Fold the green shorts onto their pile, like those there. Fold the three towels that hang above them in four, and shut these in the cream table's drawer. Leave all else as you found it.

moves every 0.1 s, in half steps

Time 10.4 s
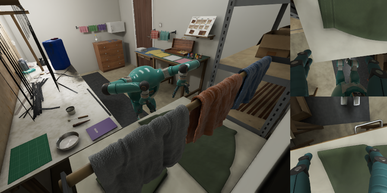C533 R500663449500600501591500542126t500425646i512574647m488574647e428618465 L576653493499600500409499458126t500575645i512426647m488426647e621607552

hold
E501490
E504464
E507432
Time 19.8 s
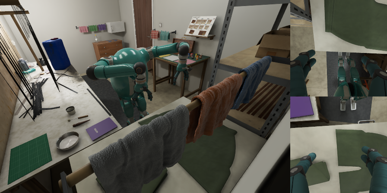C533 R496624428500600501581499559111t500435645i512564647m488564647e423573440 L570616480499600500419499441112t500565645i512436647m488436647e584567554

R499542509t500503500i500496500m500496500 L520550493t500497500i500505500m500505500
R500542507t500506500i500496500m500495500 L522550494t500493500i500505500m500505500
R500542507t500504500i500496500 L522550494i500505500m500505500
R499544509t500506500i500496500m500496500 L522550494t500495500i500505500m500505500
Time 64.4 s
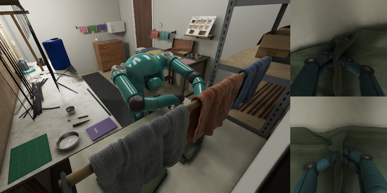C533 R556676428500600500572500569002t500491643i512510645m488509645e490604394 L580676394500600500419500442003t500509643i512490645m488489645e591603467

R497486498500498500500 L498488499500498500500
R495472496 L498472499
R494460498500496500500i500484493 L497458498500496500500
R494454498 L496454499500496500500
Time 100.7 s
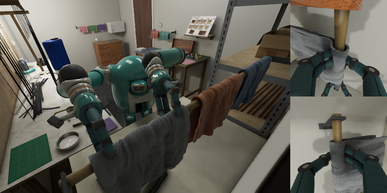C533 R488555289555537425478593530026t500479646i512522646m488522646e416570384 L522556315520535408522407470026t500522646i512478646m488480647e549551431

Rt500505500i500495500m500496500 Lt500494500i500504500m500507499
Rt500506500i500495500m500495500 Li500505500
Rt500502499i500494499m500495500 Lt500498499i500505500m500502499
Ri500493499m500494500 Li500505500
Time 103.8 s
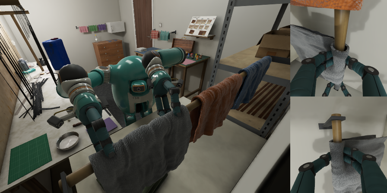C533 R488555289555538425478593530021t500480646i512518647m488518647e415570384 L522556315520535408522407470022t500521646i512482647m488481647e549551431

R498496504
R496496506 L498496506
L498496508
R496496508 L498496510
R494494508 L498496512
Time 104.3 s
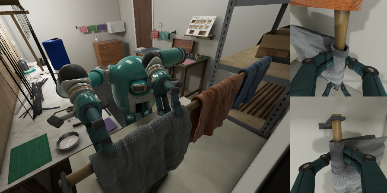C533 R488555290555538425478593530021t500480646i512518647m488518647e415570384 L522556315520535408522407470022t500521646i512482648m488481647e549550431

R494494510 L498494512
L496494512
R496496508
R498498506t500509497 L496496510
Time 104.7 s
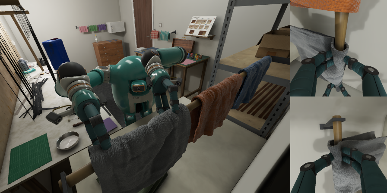C533 R486553292554537425478593530011t500487643i512515646m488515646e413570385 L521555317520535408522407470019t500519645i512481648m488484646e550550432

R500500502
R502500500t500504499m500493498 L504500502
R502502500i500494498m500494498 L504500502t500494499i500513496
R500500500 L504498502m500503499
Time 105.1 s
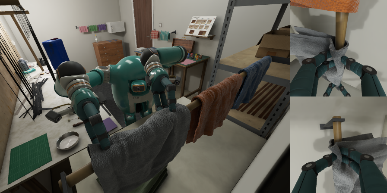C533 R486553292554537425478593530004t500490643i512510645m488511645e413570385 L521555318520535408522407470009t500513643i512483647m488490645e551549432

R500500502t500504499m500494499 L504498502
R500498502i500495499 L506498504t500494498i500513496m500503499
R500500502i500495499 L506498504
R498498504i500494498m500495498 L504498502
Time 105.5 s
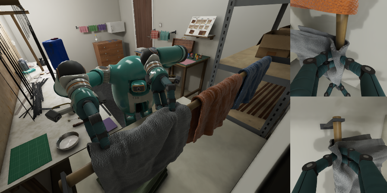C533 R486553293555537425478593530003t500489643i512509645m488510645e412570385 L521555319520535408522407470005t500511643i512486647m488491644e552549433

R498498504t500505498i500494498m500494498 L504496502t500495498i500511496m500503499
R498498504 L504496504
R498498504 L504496504
R496496506 L502496504i500509497
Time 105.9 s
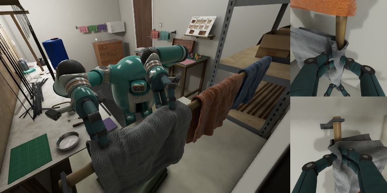C533 R485553294555538425478593530002t500489643i512509645m488509645e411570385 L521554320520535408522407470004t500510643i512489646m488491644e552548433

R496496506 L502496506
R496496506 L500496508
R496496506 L500498506t500495498
L500498504
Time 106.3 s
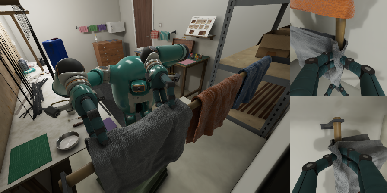C533 R484552295555538425478593530002t500489643i512509645m488509645e409570386 L521553321520535408522407470003t500511643i512491646m488491644e553547434

hold
hold
hold
hold
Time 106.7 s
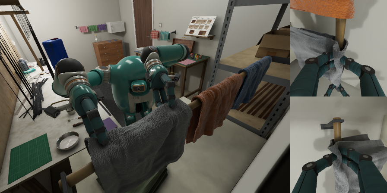C533 R484552295555538425478593530002t500489643i512509645m488509645e409570386 L521553321520535408522407470003t500511643i512491645m488491644e553547434

hold
hold
hold
hold
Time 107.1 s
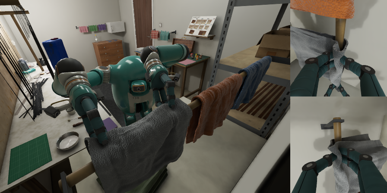C533 R484552295555538425478593530002t500489643i512509645m488509645e409570386 L521553321520535408522407470003t500511643i512491645m488491644e553547434

hold
hold
hold
hold
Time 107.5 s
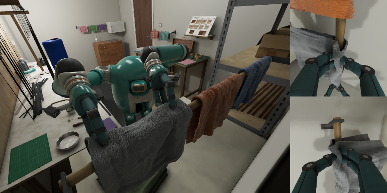C533 R484552295555538425478593530002t500489643i512509645m488509645e409570386 L521553321520535408522407470003t500511643i512491645m488491644e553547434

R500500500
hold
hold
hold
hold
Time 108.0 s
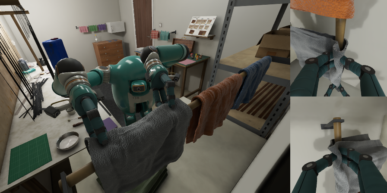C533 R484552295555538425478593530002t500489643i512509645m488509645e409570386 L521553321520535408522407470003t500511643i512491645m488491644e553547434

hold
hold
hold
hold
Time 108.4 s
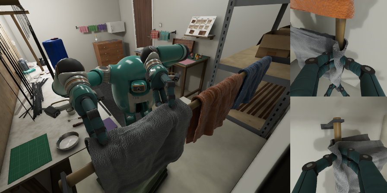C533 R484552295555538425478593530002t500489643i512509645m488509645e409570386 L521553321520535408522407470003t500511643i512491645m488491644e553547434

hold
hold
hold
hold
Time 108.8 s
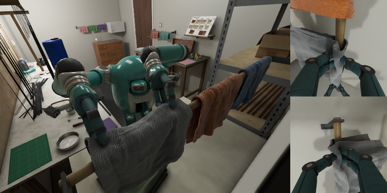C533 R484552295555538425478593530002t500489643i512509645m488509645e409570386 L521553321520535408522407470003t500511643i512491645m488491644e553547434

hold
hold
hold
hold
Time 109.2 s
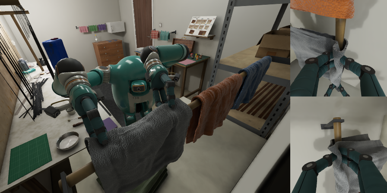C533 R484552295555538425478593530002t500489643i512509645m488509645e409570386 L521553321520535408522407470003t500511643i512491645m488491644e553547434

R498496502t500512495i500490496m500490496 L498496502t500489495i500511495m500508497
R496492504502500502500t500518491i500485493m500485493 L496492504502500502500t500482491i500516493m500513495
R494484508504500502500i500484493 L494484508504500502500
R490480514506500504500t500518491m500485493 L492476514506498504500t500482491i500516493m500513495
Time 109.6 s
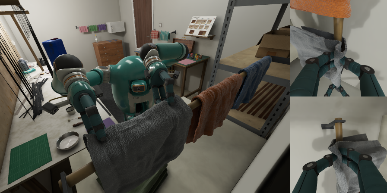C533 R483550296554540426477592532001t500491643i512508645m488509645e410568386 L520551323520537409523408468000t500510643i512492645m488492644e553546434

R484472518508500506500 L486468520508498506500
R480468522510500506500 L484464524510498506500t500482490m500513494
R480468524510500506500m500484493 L482466526510498506500i500516492
R480472524510502506500 L482468526510498506500
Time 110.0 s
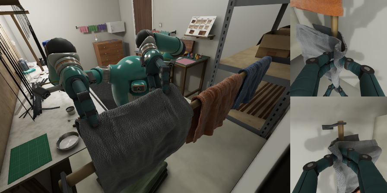C533 R479543301552547429473588538001t500491643i512508646m488509645e410562387 L516544328519544412528412462000t500509643i512492645m488493644e549542436

R482476526510500508500i500483492 L482474528512498506500
R480482528510500508500 L482480530512498506500
R478488532510500508500 L480486532510498506500
R478490534510502508500 L478490534508498506500
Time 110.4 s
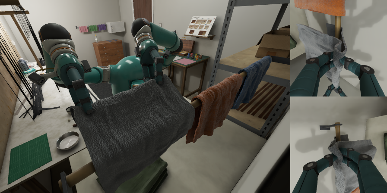C533 R475540307549555432467583545000t500491643i512508646m488509646e409558389 L512540334518552416532416455000t500509643i512492645m488493644e545539437

R476492536508502508500 L478492536508500506500
R476492538508502508500 L478494536510500508500
R476494540510502508500 L476494538510500508500
R476494540510502506500 L474494542510500506500
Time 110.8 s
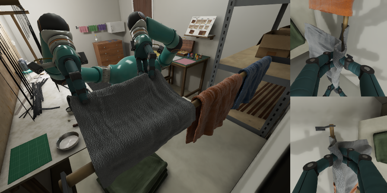C533 R469539315544562435463578550000t500491643i512508646m488509646e405555391 L507539343516558420536422450000t500509643i512492646m488492644e544536439

R474494542508502506500 L474496542510500506500
R474494542508502508500 L474496542510500508500
R476496542510500508500 L474496542510500508500
R478498542510500508500 L476496540508500506500
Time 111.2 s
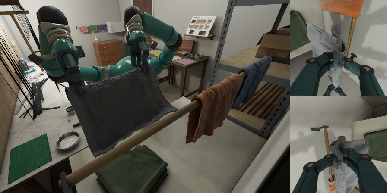C533 R463538325540568439460573555000t500491643i512509646m488509646e401553394 L501538352512564425540427444000t500509643i512492646m488492644e544533441

R480496540508502508500 L478498538508500506500
R480496538508502508500 L480498538510500508500
R480500538510502508500 L482498538512500508500
R482504536512500508500t500518491 L482502536512500506500
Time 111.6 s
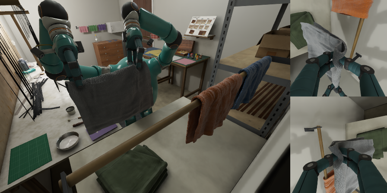C533 R459538333535574443456567560000t500491643i512509646m488509646e398551396 L497538360509570429544434439000t500509643i512492646m488492644e544531443

R486510534512500508500 L484512534512498506500
R488520536512500508500 L486522536512498508500
R490530536512500508500m500483492 L490532536512498508500
R492538536510500508500e474506510 L492540536512500508500t500482491e526504502
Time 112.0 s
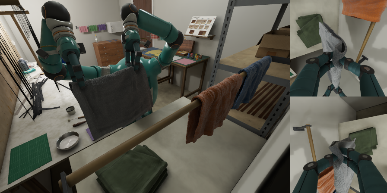C533 R456544341530581449453559566000t500492643i512509646m488509646e396551397 L494544368506576436548442434000t500509643i512492646m488492645e546531443

R494548536512500508500e468504516 L494548536512500506500
R496554538512500508500 L494554536512500506500i500517492
R496558534512500508500 L496560534514498508500
R498558532512500508500 L498560532514498508500
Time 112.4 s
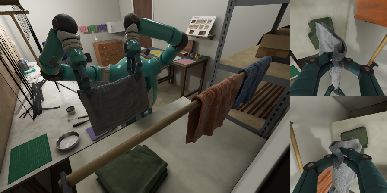C533 R455556349525586456449550570000t500492643i512509646m488509646e390553399 L493556376502582443551450430000t500508643i512492646m488492645e553534443

R498558530514498508500 L498558530514500508500m500514494
R498556528512498508500 L498556528514500508500
R498552528512500508500 L496554526512500506500
R498552526512500508500 L496554526512500506500
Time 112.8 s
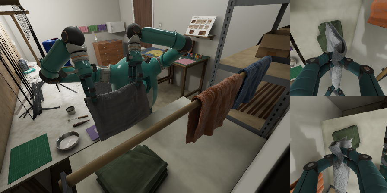C533 R454568355519591464446541574000t500492643i512509646m488509646e386557400 L492568382498587451553459426000t500508643i512492646m488492645e558538441

R500554522512500508500 L498554524514498506500
R500556520512500508500 L500556522514498506500
R500558520512500508500 L500558520514500506500
R500560520512500508500 L500560520514500508500
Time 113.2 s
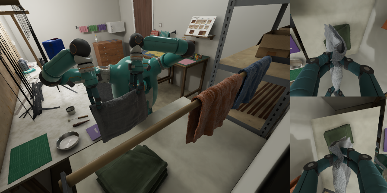C533 R454580360514595472444531577000t500492643i512509646m488509646e384560399 L492580387494591460556470423000t500508643i512492646m488492645e562544438

R502562520512500508500 L498562520514500508500
R502562518512500508500 L500562518514500506500m500515493
R502562516512500508500 L502562516512498506500
R502560514512500508500e500512496 L502562514512498506500
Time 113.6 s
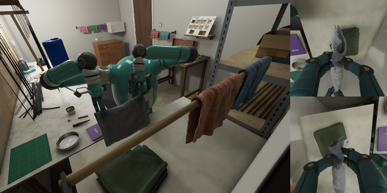C533 R454594364508598480443520579000t500492643i512509646m488509646e384564398 L492594391489594468558480421000t500508643i512492646m488492645e567551436

R502554512510500508500 L502554512510500504500
R502542510508500506500 L502544510508500504500
R502530506 L502530506506500504500
R500518502502500502500 L500518502504500502500
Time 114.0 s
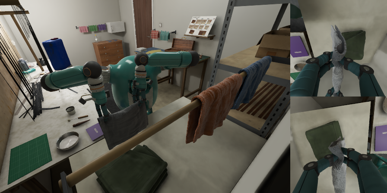C533 R454602366504599485442515580000t500492643i512509646m488509646e384567397 L492602393487595473558486420000t500508643i512492646m488492645e569557435

R500508500
L500502500
hold
hold
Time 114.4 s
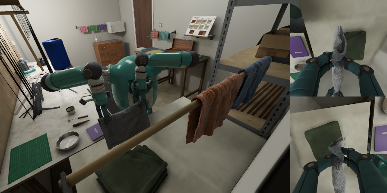C533 R454603366504599485442514580000t500492643i512509646m488509646e384567397 L492603393487596474558486420000t500508643i512492646m488492645e569558435

hold
hold
hold
hold
